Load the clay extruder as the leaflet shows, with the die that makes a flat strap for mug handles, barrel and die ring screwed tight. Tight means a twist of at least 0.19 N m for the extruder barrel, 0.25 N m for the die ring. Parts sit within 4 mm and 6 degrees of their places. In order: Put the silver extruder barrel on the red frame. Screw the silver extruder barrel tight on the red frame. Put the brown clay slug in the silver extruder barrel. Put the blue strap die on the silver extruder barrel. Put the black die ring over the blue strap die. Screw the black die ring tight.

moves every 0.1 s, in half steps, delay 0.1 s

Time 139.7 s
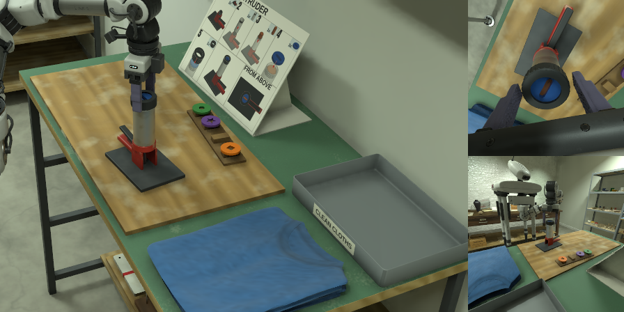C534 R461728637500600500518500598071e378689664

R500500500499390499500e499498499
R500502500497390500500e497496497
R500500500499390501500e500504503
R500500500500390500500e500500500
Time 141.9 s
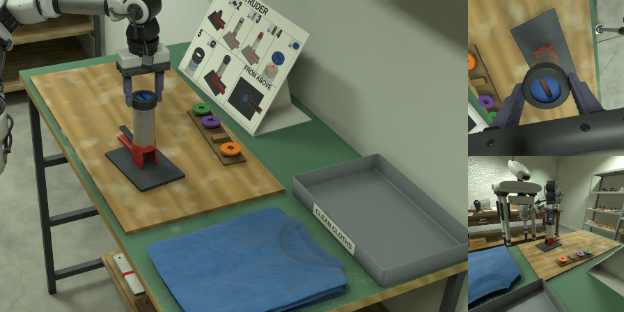C534 R461728636500600500409500459059e378688663

R500500500500584500500
R500500500500600500500e521544519
R500500500500608500500e510522509
R500500500500610500500e504510504
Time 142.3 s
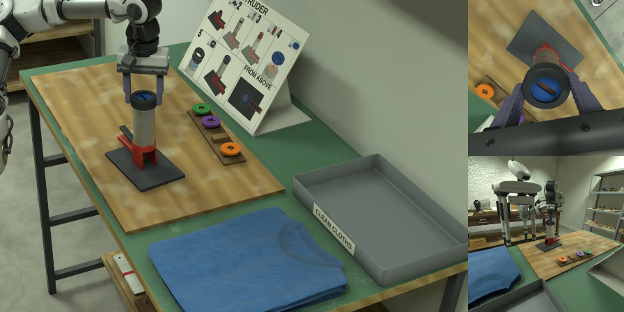C534 R461728637500600501401500515059e381697667

R500500500500610500500e501504501
R500500500500610500500e500500500
R500500500500610500500e503506503
R500500500500610500500e500502500
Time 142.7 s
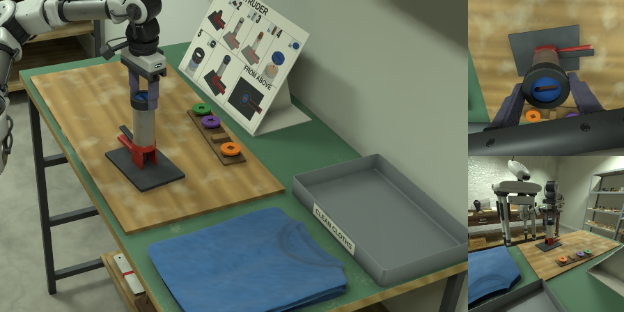C534 R461728636500600500444500583059e382698667

R500500500500610500500e497494497
R500500500500610500500e500500500
R500500500500612500500e500498500
R500500500500612500500e501502501
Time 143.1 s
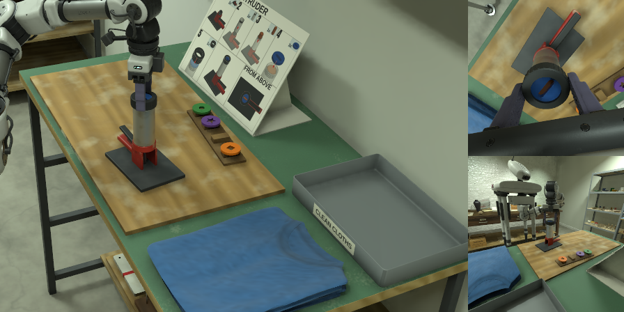C534 R461728636500600500522500598059e382698667

R500500500500610500500e500500500
R500500500500610500500e497494497
R500500500500610500500e499498499
R500500500500610500500e500500500
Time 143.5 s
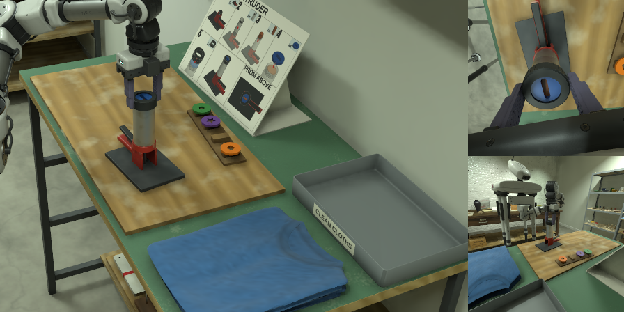C534 R461728636500600500586500550059e382698667

R500500500500610500500e500500500
R500500500501610499500e503506503
R500500500501610499500e500500500
R500500500500608500500e496494499
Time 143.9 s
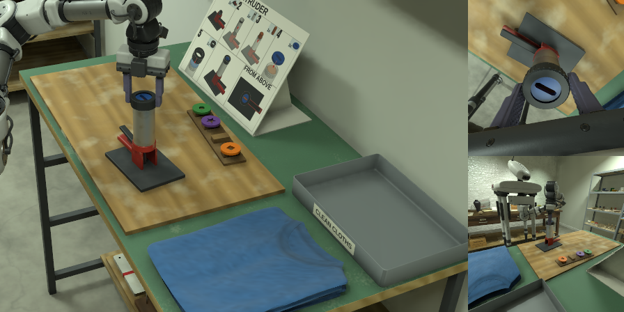C534 R461728636500600500596500471059e382698667

R500500500500596500500e497494497
R500500500500580500500e501506501
R500500500500560500500e497494497
R500500500500546500500e494492498
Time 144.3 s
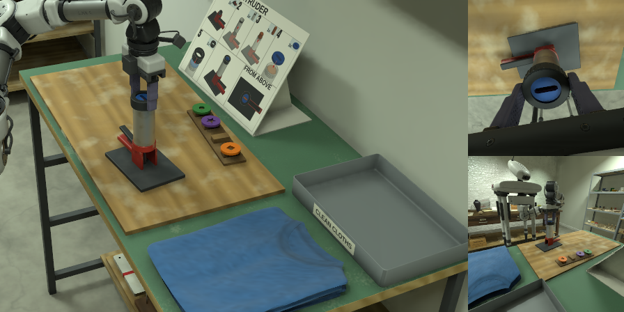C534 R461728636500600500554500416059e382698667

R500500500500534500500
R500500500500524500500
R500500500500518500500
R500500500500516500500e501504501
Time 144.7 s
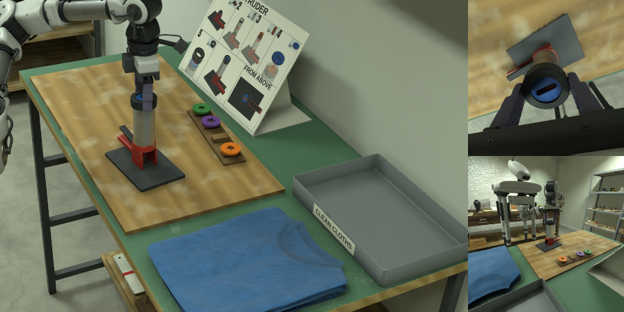C534 R461728636500600500530500405059e382698667

hold
R500500500500506500500
hold
hold
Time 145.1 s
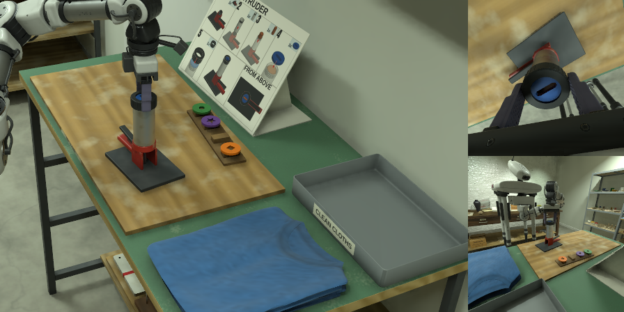C534 R461728636500600500524500403059e382698667

R500500500500502500519
hold
hold
hold
hold
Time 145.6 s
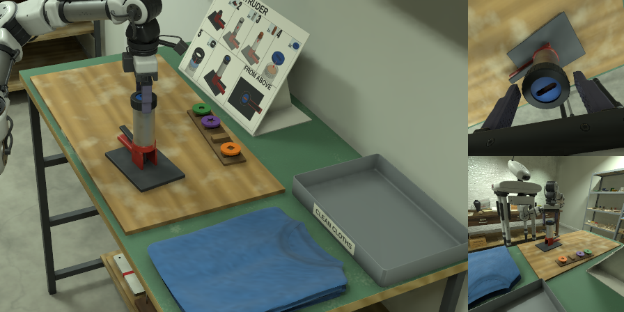C534 R461728636500600500524500403078e382698667

hold
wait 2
R500490500500498500532
R500476500500494500500
R501456499499488499500
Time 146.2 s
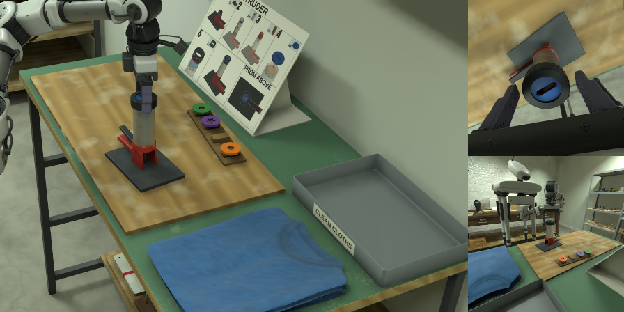C534 R461727636500600500524500403078e382698667

R499438499500484500500e500460484
R487424494500484500500e493450478
R475420483500482500500e486450477
R463434475500482500500e476460479
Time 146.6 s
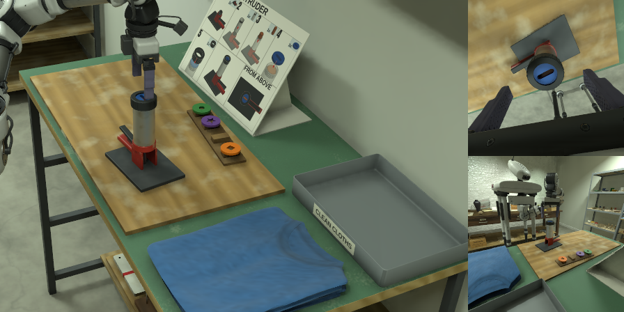C534 R460715636500600500534500406107e382691664

R457454473500484500500e469470483
R463472478500488500500e474480487
R476484484499490501500
R490494494
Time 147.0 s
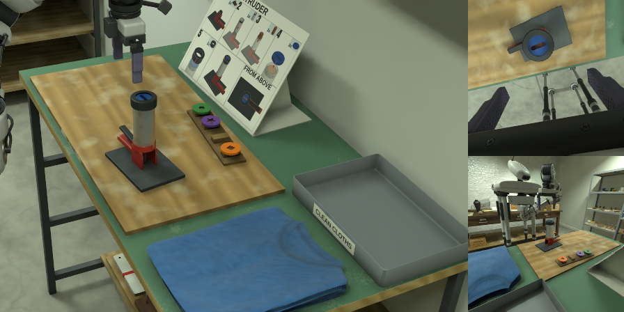C534 R452704630501600500544500410110e376684661

hold
R500500500
hold
hold
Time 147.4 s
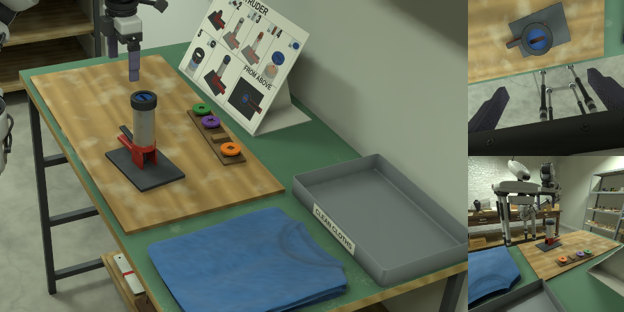C534 R451703629500600500546500411110e375683660

hold
hold
hold
hold
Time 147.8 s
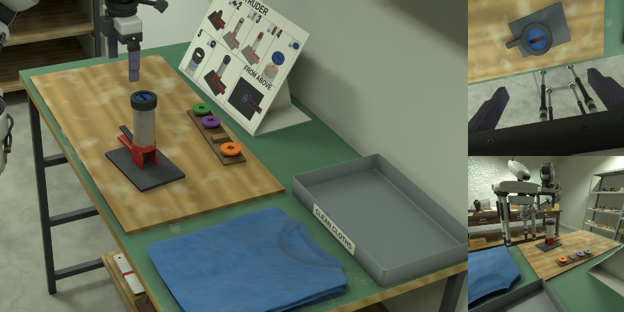C534 R451703629500600500546500411110e376683660

hold
hold
hold
hold
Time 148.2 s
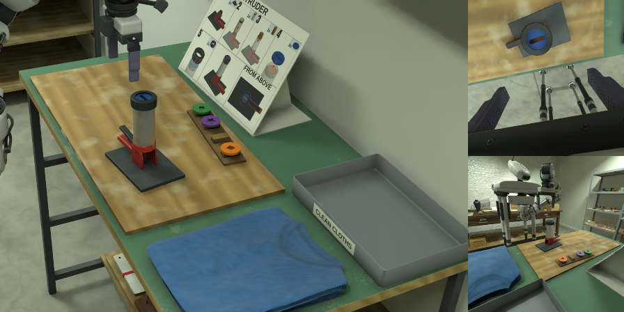C534 R451703629500600500546500411110e376683660

done
